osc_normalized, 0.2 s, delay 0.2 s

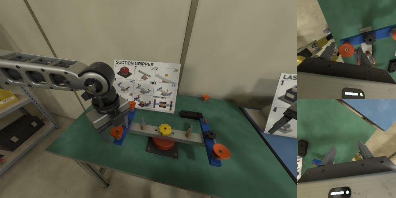R 330 -409 173, 0 -1 -100, -82 -57 0, 68. L 325 141 144, 1 0 -100, 81 -58 1, 68. Base. Head 5 38. Camera 126 8 454, 79 7 -61, 9 -100 0

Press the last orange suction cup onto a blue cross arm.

[0.139, -0.188, -0.024, 0.000, 0.000, 0.000, -0.24, 0.003, 0.180, 0.169, 0.000, 0.000, 0.000, -0.24, 0.000, 0.000, 0.000, 0.000, 0.000]
